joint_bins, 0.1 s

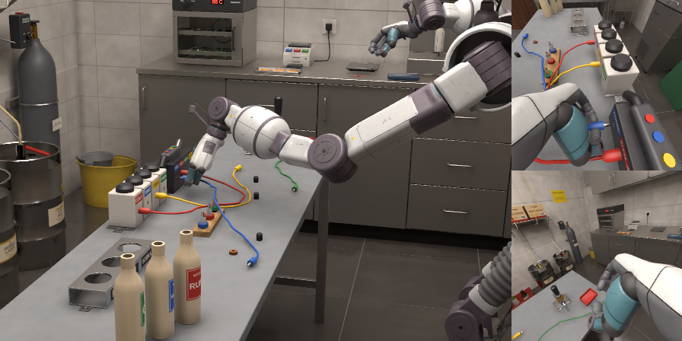R joints 97 99 -62 137 58 -60 110, 590 -426 1187, 49 42 -76, 66 -75 1, 14, tips 24 34 133, 26 82 135, 9 54 93. L joints 76 15 -33 62 8 -98 140, 955 267 839, 52 -14 -84, 36 -86 37, 4, tips 23 -40 133, 27 -71 135, 9 -57 78. Torso joints 464. Base. Camera -308 2312 1586, 43 -86 -28, -89 -45 1

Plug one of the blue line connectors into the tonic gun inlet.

128 128 128 128 128 128 128 30 128 128 128 128 128 128 128 128 128 129 127 128 126 128 129 128 0 128 128 128 128 128 128 128 128 128 128 128 128 128
